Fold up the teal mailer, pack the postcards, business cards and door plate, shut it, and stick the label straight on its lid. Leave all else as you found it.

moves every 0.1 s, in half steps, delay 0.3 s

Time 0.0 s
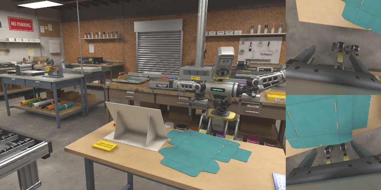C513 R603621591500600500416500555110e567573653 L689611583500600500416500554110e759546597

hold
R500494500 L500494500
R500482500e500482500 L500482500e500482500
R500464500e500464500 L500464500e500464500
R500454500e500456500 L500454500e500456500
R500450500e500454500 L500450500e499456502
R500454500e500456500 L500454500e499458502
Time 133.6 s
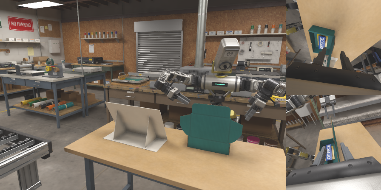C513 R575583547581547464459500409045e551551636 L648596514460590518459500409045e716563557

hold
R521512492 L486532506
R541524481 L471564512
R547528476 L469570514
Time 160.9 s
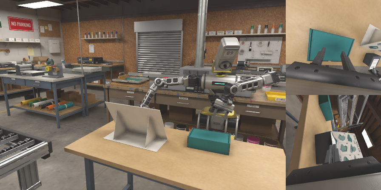C513 R519638634534505406502400495000e540577697 L618611541469595499412472539050e704547560

R525456480501502502500e521476548 L460512503e464512510
R542462471503502503500e521474542 L487504500e489506503
R563468458503502503500e522478538 L500500500
R577474446503502503500
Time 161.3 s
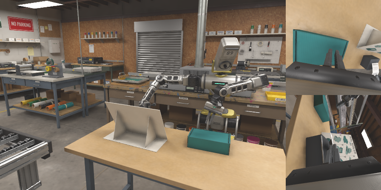C513 R521627632533505406502400495000e543572708 L603616543470595499412473539010e689552562

R582478441504502501500
R585482440504502499500
R587486440505504497500
R587488440506504495500
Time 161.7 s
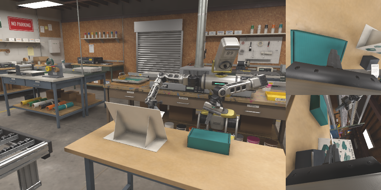C513 R535621622531509405504400492000e548567717 L602616543470595498412473539000e688552562

R587490440506502493500
R585492440509502492500
R577494446509504492500
R571496452509504492500
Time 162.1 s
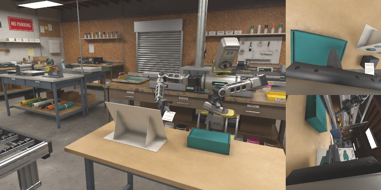C513 R555618608529512405501401488000e548567718 L602616543470595498412473539000e688552562

R564496454509502492500
R556498458509500492500
R551498463508500494500
R548498464508502494500
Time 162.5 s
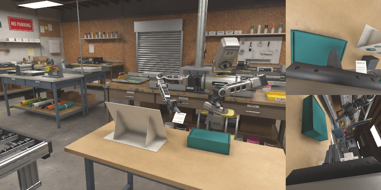C513 R571616597528516405495402482000e545570711 L602616543470595498412473539000e688552562

R549498460508502494500e478502435
R551500457510502495500e478494420
R551498455512502495500e483488411
R561500449514502494500e488480388
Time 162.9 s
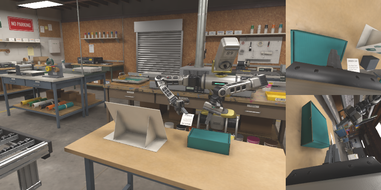C513 R583616588528521406490404476000e540573700 L602616543470595498412473539000e688552562

R572500440517504493500e499470364 Le500500500
R571498438516504494500
R565498442516502494500e529448369
R554498451514502496500e542420379
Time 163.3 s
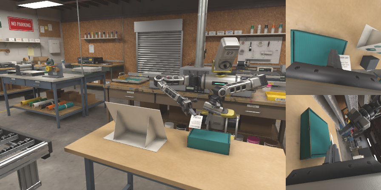C513 R597616577529528408485407467000e536570679 L602616543470595498412473539000e688552562

R529498473e531440430
Re513476479
hold
hold
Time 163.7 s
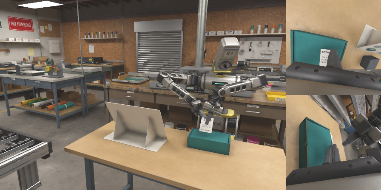C513 R610615565528537411482411457000e542558650 L603616542470595498412473539000e688552562

hold
R499534498500498500500 L501522502502500501500
R497564497 L503546505504500499500
R497566497501498498500 L503556505
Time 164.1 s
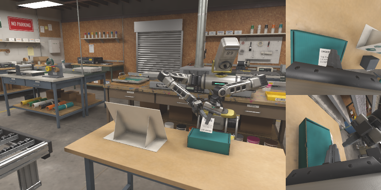C513 R610615565528537411481412457000e544555647 L602616543470595498412473539000e688552562

R499552498 L502552507502502499500
R500542500 L504552507503502497500
R500534500 L505552506
R500518500 L503546505502500501500
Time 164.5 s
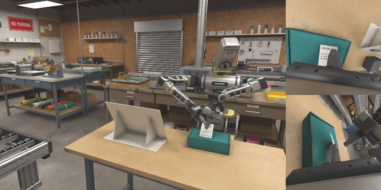C513 R609627564529537412481412457000e544563645 L603626544470595501412472539000e688556562

R500504500 L501536502502500501500
L501526498
L498518499
L500512500
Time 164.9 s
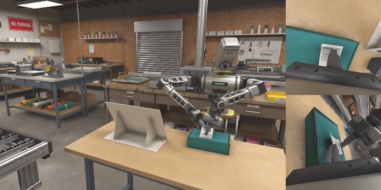C513 R609632564529537412481412457000e544569644 L604636545471596503412472539000e687563561

hold
hold
R500502500500500500512
hold
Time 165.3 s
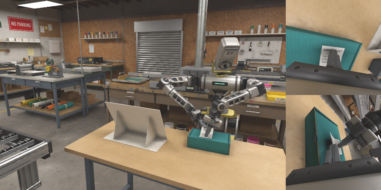C513 R609632564529537412481412457000e544569643 L604638545471596503412472539000e686565561

hold
hold
hold
hold
